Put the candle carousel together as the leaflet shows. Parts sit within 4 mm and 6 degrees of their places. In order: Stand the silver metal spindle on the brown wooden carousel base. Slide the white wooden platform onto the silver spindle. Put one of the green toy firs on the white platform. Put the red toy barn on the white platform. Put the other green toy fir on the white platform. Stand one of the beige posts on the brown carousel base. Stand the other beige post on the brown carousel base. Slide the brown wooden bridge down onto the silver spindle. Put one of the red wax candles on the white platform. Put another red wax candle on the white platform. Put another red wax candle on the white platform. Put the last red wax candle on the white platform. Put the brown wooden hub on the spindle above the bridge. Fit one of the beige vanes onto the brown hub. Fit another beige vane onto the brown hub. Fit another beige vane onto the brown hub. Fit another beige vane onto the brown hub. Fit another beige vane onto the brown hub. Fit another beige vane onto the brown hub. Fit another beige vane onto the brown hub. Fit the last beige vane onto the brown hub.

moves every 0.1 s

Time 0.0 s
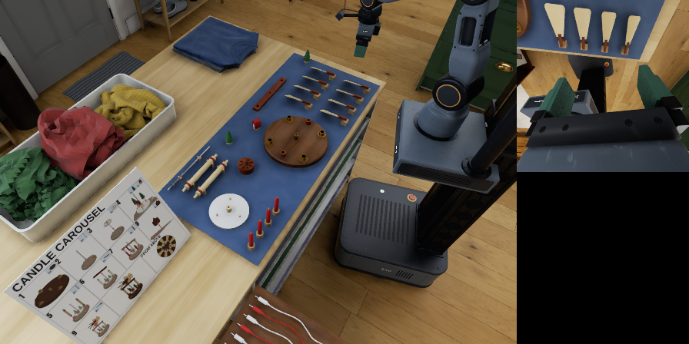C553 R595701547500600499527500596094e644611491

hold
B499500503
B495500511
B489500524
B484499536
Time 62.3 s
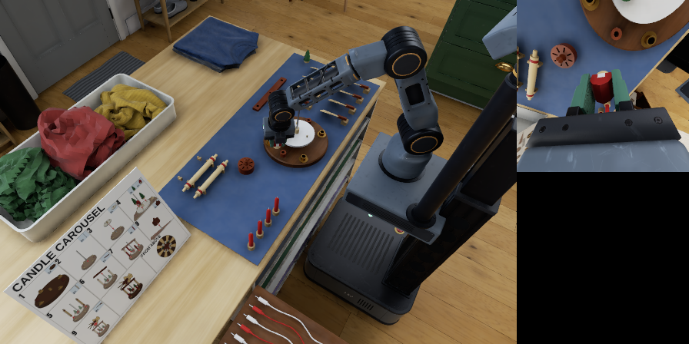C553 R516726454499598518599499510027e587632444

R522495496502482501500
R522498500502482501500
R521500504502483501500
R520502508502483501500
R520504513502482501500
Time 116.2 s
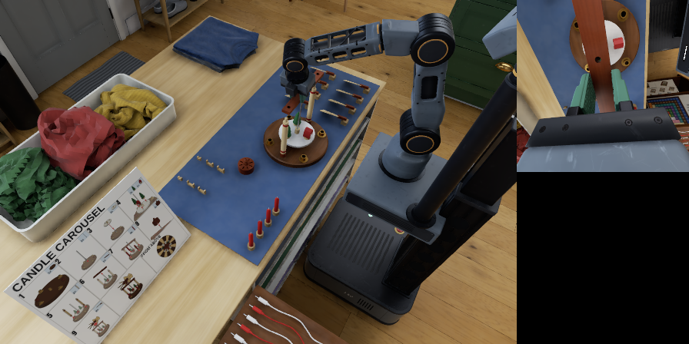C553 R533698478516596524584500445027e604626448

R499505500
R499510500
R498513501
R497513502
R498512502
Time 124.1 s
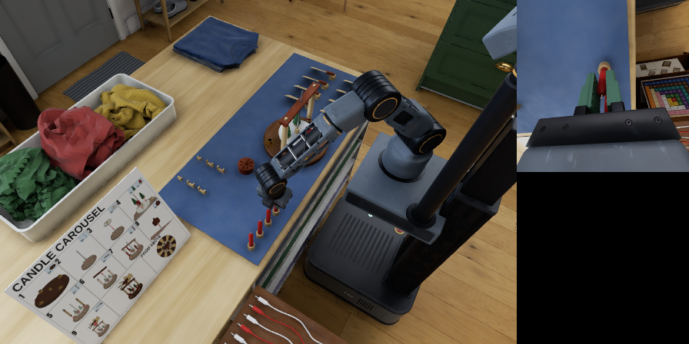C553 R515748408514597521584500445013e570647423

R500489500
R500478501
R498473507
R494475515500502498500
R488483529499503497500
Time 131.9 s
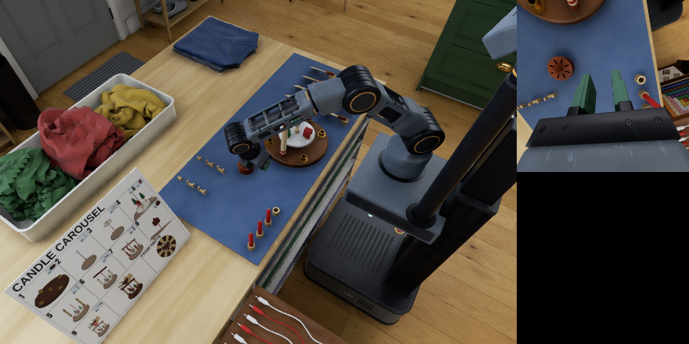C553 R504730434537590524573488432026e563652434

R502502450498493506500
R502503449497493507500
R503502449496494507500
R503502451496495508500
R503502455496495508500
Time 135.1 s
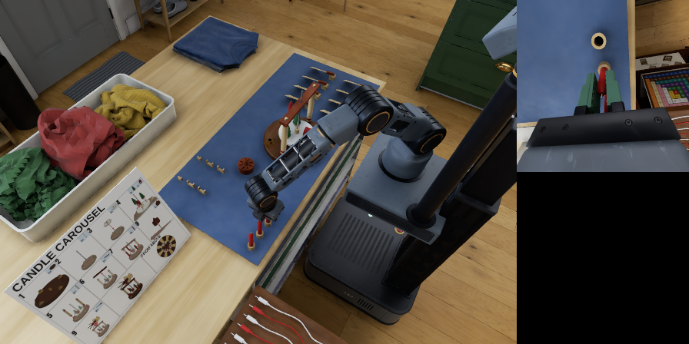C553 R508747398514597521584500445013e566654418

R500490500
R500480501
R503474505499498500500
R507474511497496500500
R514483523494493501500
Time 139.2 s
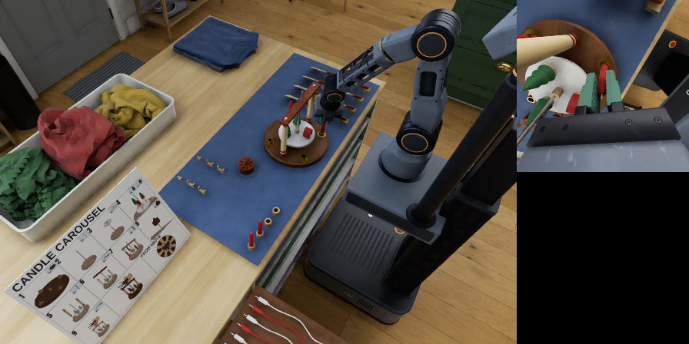C553 R562739491502597524600500495013e607625453

R500506500
R500505500
R500503500
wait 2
R500500500500500500513
hold
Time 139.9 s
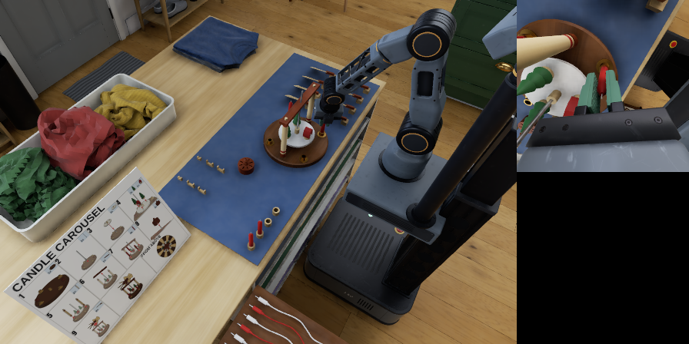C553 R562741491502597524600500495013e605626454

hold
hold
hold
hold
hold
hold
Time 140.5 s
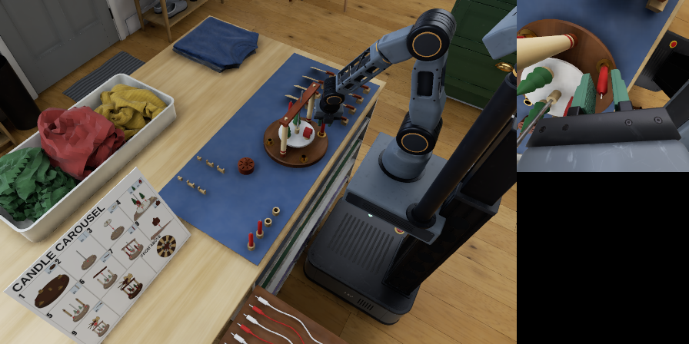C553 R562741491502597524600500495026e605626454

R500490500
R500479500
R500473499
R498474496500498500500
R494479484500493500500
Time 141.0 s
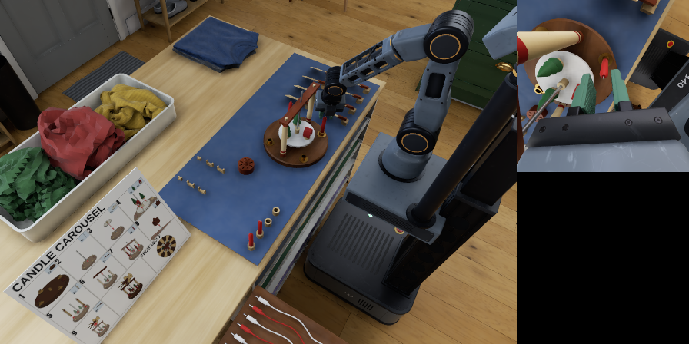C553 R561730489501597525600500498026e614624449

R489486470500488499500
R486495462500484499500
R484501458500482500500
R482503457499482500500
R480503457499482500500
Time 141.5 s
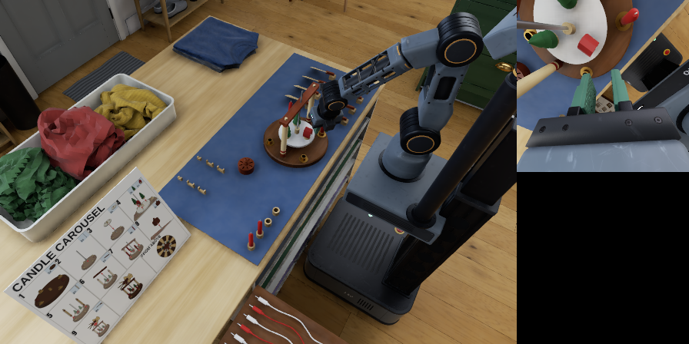C553 R552728468494597524596499528026e618623445

R478503457499482500500
R477502457499482500500
R477502457499481500500
R476502458499481501500
R476502458499482501500
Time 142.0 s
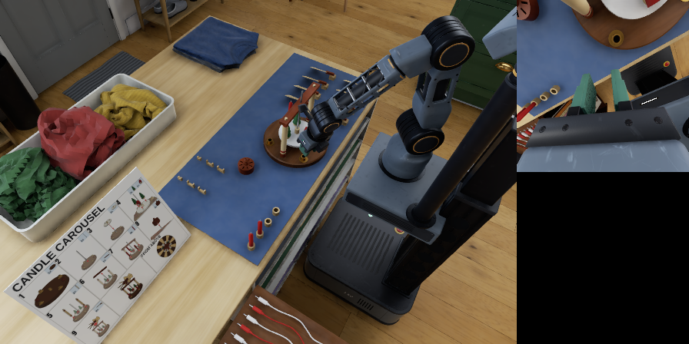C553 R540729445486597520580499560026e611624443

R475502458500482500500
R475502458500481500500
R475502458499481500500
R474502458499481500500
R474503457499482500500
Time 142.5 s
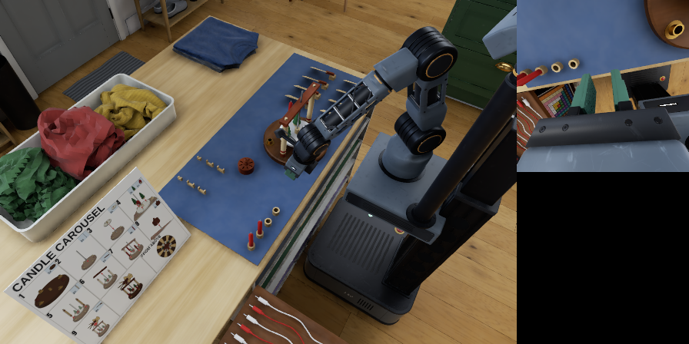C553 R526730422480597514555499584026e599627437

R475503457499482500500
R475503457500481501500
R474503458500481501500
R474503458499482500500
R475503459499482500500
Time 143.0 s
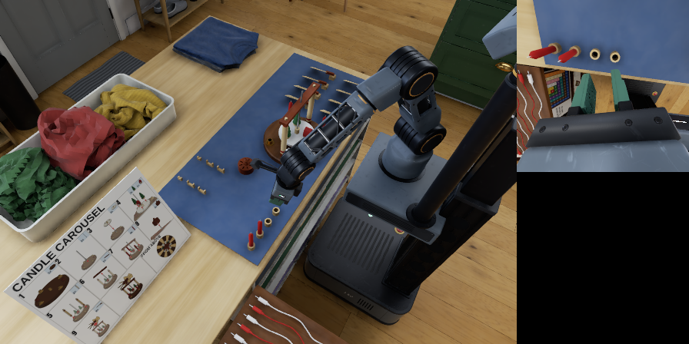C553 R512731399477597506523499597026e588634427

R477503462500483500500
R482503470500487500500
R487503479499491501500
R493501489499495501500
hold
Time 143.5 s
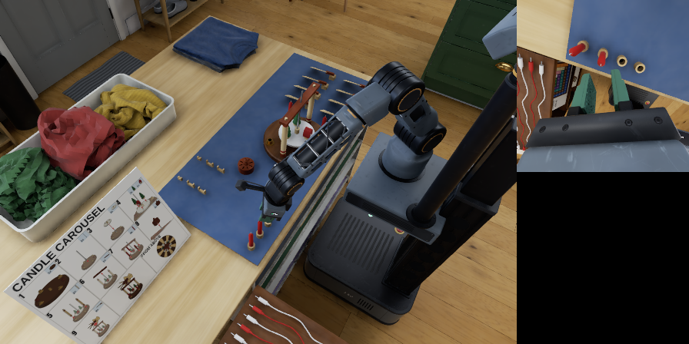C553 R505732387476597502505499600026e581640421

hold
hold
R498508500
R496517500
R494522500
R494523500
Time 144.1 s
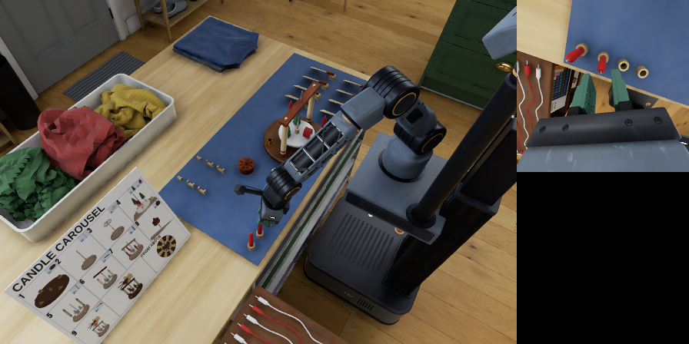C553 R503738387476597502505499600026e577643420

R495521500
R495518500
R497514500
R498510500
R499506500
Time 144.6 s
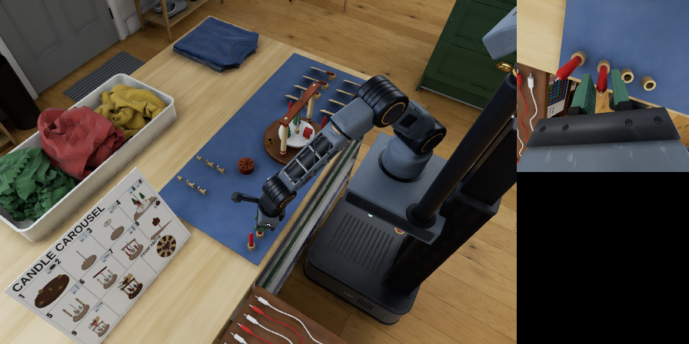C553 R501747387476597502505499600026e573647418

hold
hold
hold
R500500500500500500474
hold
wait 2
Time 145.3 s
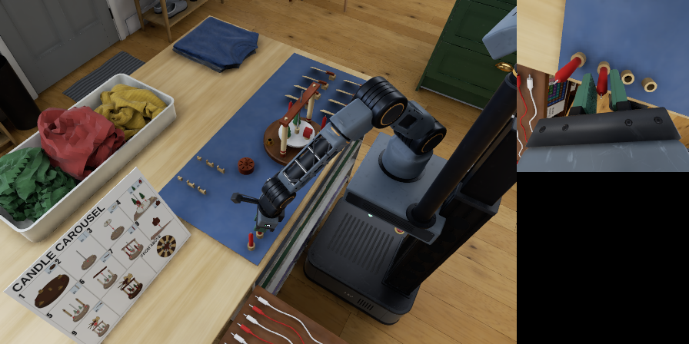C553 R501748387476597502505500600023e572648418

hold
hold
hold
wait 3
R500489500
R499478501
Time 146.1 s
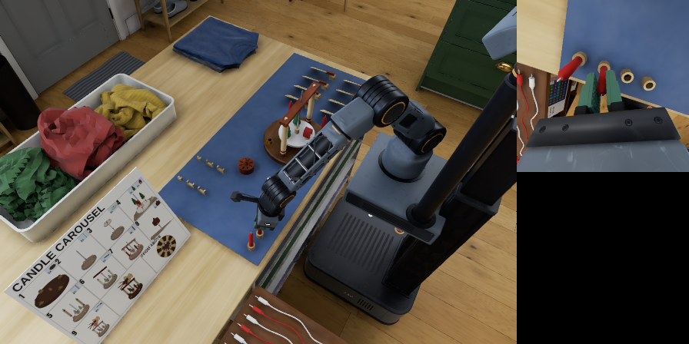C553 R501744387476597502505500600013e573647418

R496473506500498499500
R492475514501495499500
R483483528502491498500
R477492539502487497500
R473498545502485497500
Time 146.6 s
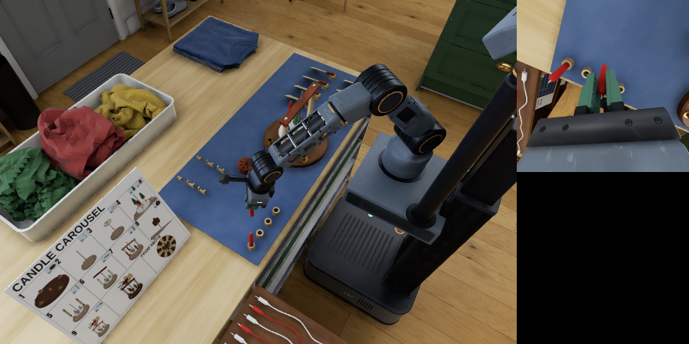C553 R493735401479598500489498599013e573644425

R473499547503484497500
R475499548503484498500
R477499548502485500500
R480497550502484501500
R483497551501484501500
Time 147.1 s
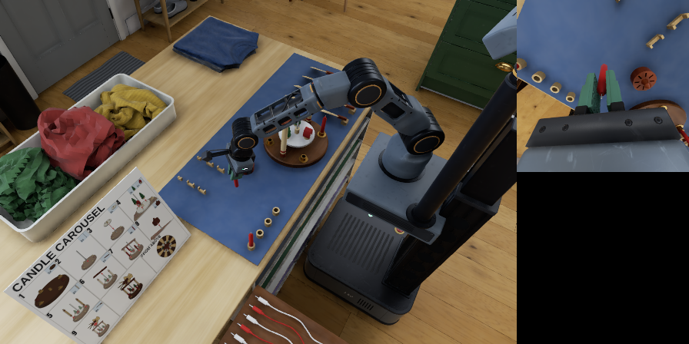C553 R481734425481598498462495592013e566649436

R488496551500485502500
R493495552499486503500
R502495551498486503500
R512496549498485502500
R523497545498486501500
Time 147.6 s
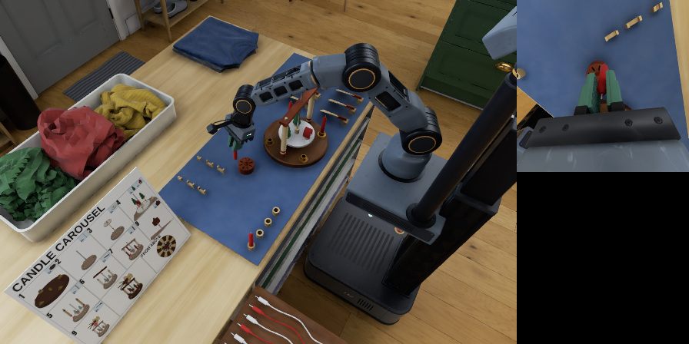C553 R481732456479597488436495577013e566647450

R531497542498487500500
R537497539498487499500
R540498535499488498500
R542499531499489498500
R541499528499489498500
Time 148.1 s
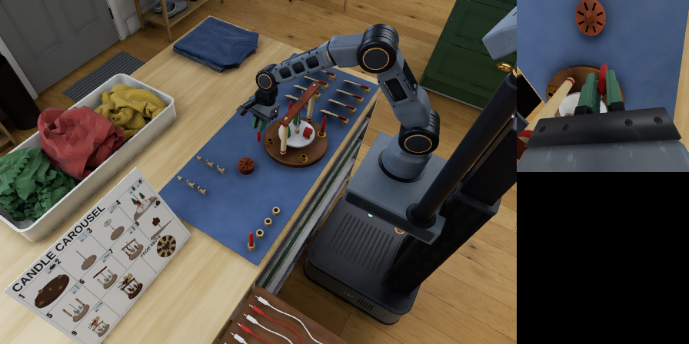C553 R502731475484597481420499561013e578639460

R533500521500492498500
R523500514500495498500
R512500507500497499500
hold
hold
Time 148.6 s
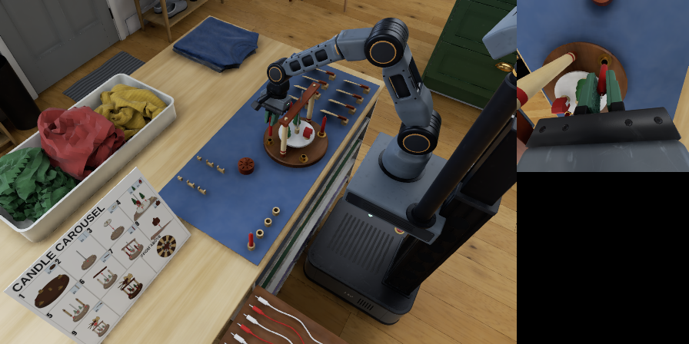C553 R511731480486597479416500555013e583637462

hold
hold
R500508500
R500516500
R500516500
